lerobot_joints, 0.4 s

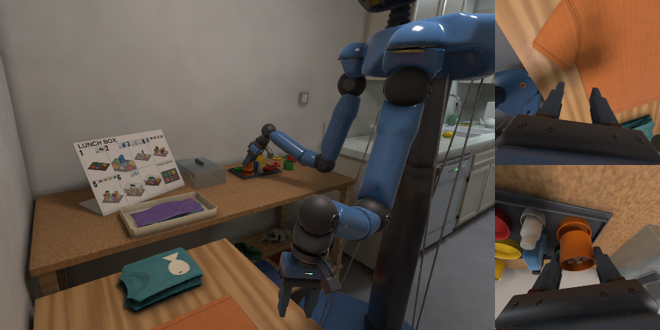R joints 31 7 112 -1 -86 1, 504 -468 77, 45 -28 -85, 52 85 0, 57. L joints 46 15 102 5 -111 -128, 404 529 49, 12 1 -99, 99 10 12, 47. Torso joints 690. Base. Camera 516 1019 516, -1 -96 -29, -100 0 2
{"right_j1.pos": 30.5, "right_j2.pos": 6.5, "right_j3.pos": 111.8, "right_j4.pos": -0.6, "right_j5.pos": -86.3, "right_j6.pos": 0.8, "right_grip.pos": 61, "left_j1.pos": 46.3, "left_j2.pos": 14.8, "left_j3.pos": 101.7, "left_j4.pos": 4.9, "left_j5.pos": -110.9, "left_j6.pos": -128.5, "left_grip.pos": 50, "t1.pos": 690.2, "forward.pos": 0.0, "left.pos": 0.0, "turn_left.pos": 0.0}

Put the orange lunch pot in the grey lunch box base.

{"right_j1.pos": 30.6, "right_j2.pos": 6.0, "right_j3.pos": 110.8, "right_j4.pos": -0.6, "right_j5.pos": -84.7, "right_j6.pos": 0.8, "right_grip.pos": 58, "left_j1.pos": 46.4, "left_j2.pos": 14.8, "left_j3.pos": 101.7, "left_j4.pos": 4.9, "left_j5.pos": -110.9, "left_j6.pos": -128.5, "left_grip.pos": 50, "t1.pos": 690.2, "forward.pos": 0.0, "left.pos": 0.0, "turn_left.pos": 0.0}
